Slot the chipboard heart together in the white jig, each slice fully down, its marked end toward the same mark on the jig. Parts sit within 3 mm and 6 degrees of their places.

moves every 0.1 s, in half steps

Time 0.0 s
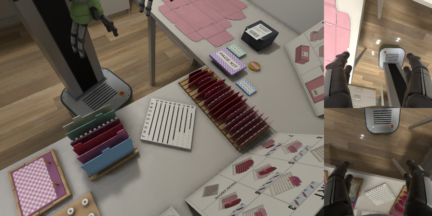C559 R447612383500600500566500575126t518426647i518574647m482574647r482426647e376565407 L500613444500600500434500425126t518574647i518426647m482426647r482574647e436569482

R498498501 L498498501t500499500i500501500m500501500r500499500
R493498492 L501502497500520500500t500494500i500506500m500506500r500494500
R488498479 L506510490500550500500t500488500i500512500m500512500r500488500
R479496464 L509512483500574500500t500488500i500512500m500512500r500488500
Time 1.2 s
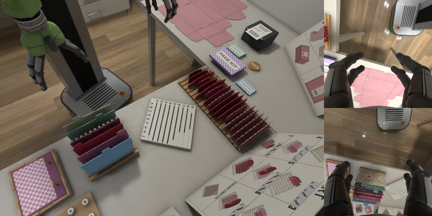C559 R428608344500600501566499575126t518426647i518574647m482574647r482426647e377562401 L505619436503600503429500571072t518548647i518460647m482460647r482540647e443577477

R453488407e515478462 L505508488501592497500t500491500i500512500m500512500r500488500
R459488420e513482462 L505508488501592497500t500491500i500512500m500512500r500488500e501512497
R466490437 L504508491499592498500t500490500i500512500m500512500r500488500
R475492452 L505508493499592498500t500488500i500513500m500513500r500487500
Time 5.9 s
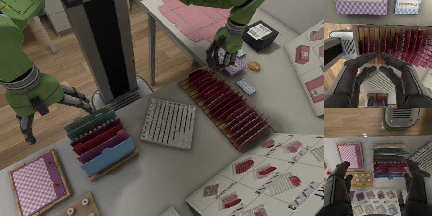C559 R440606303500600500583500555126t518426647i518574647m482574647r482426647e421558376 L557629374492599494555499417005t518511646i518489646m482489647r482511647e513585434

hold
hold
hold
hold
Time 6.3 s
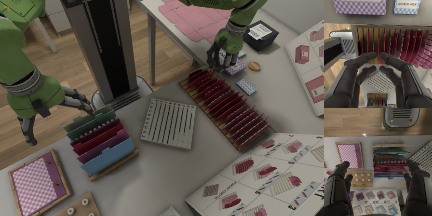C559 R442606302500600500583500556126t518426647i518574647m482574647r482426647e421558375 L558630373492599494555500417005t518511646i518489646m482489647r482511647e513585434

hold
hold
L493508504
L489520506
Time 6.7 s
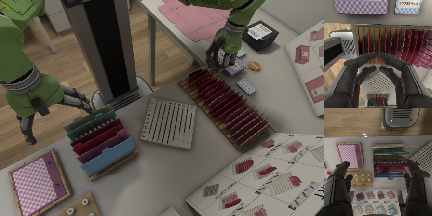C559 R441606302500600500583500556126t518426647i518574647m482574647r482426647e421558376 L557631374492599494555500417005t518511646i518489646m482489647r482511647e513585434

L484530507499500499500
L483538508
L483544511
L484546510497502500500
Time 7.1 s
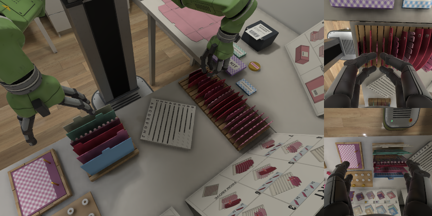C559 R441606302500600500583500556126t518426647i518574647m482574647r482426647e421558375 L554640376492599494555499417005t518511646i518489646m482489647r482511647e509587438

L490540507
L494530506499500499500
L497518503
L499508501499500499500
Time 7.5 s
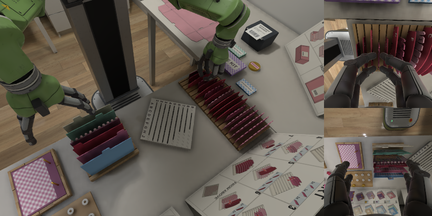C559 R441606302500600500583500556126t518426647i518574647m482574647r482426647e421558375 L553646376492599493555498416005t518511646i518489646m482489647r482511647e508588440

L500502500
L499500501
hold
hold
hold
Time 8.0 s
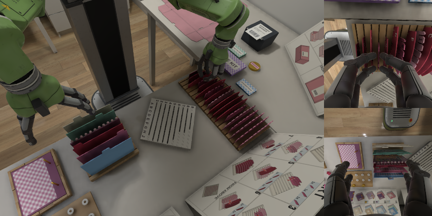C559 R441606302500600500583500556126t518426647i518574647m482574647r482426647e421558375 L553646376493599492555498416005t518511646i518489646m482489647r482511647e508588440

L499508499
L497516497
L497516497
L499512501
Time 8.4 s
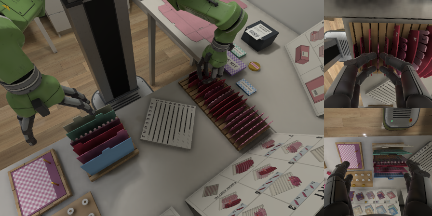C559 R441606302500600500583500556126t518426647i518574647m482574647r482426647e421558375 L552649375493599493555498416005t518511646i518489646m482489647r482511647e508588440

L497512503
L497512503
L497510503
L497510503t500498500i500501501m500503500r500499501
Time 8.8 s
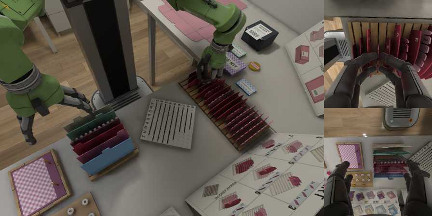C559 R441606302500600500583500556126t518426647i518574647m482574647r482426647e421558375 L552650375493599492555497416003t518511646i518491645m482489647r482509646e508588440

Lt500495500i500502501m500505500r500497501
Li500497501m500505500r500502501
Lt500495500m500505500r500502500
Lt500494497i500509496m500510495r500490496
Lt500482489i500527485m500528482r500473484
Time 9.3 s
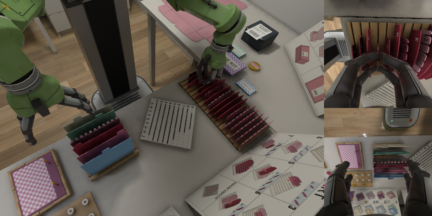C559 R441606302500600500583500556126t518426647i518574647m482574647r482426647e421558375 L552650375493599492555497416000t518507647i518492645m482492647r482507646e508588440

Lt500471480i500541471m500541467r500460470
Lt500469478i500542467m500543464r500457466
L497502503r500458466
L497490503m500542465
